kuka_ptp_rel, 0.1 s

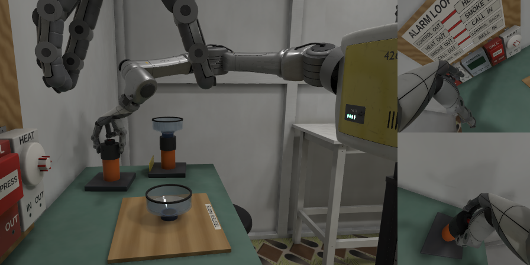R joints 74 70 -76 82 -117 62 -116, 722 -391 119, 0 1 -100, 90 -44 -1, 52, tips 13 18 134, 26 86 135, 7 86 135, -11 44 65. L joints 73 70 -44 121 70 -91 63, 636 260 348, 0 0 -100, -100 0 0, 104, tips 9 10 133, 25 -112 135, 7 -113 135, -11 -113 131. Torso joints 718. Base. Camera 639 525 347, -21 -96 -19, -98 22 1

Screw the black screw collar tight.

R: PTP_REL {A1 1.13, A2 -2.98, A3 -0.26, A4 -2.62, A5 -0.78, A6 7.71, A7 9.81}
R: GRIP(37.1)
R: SET_ring({ring_x 0.0, ring_y 0.2, ring_z -1.0})
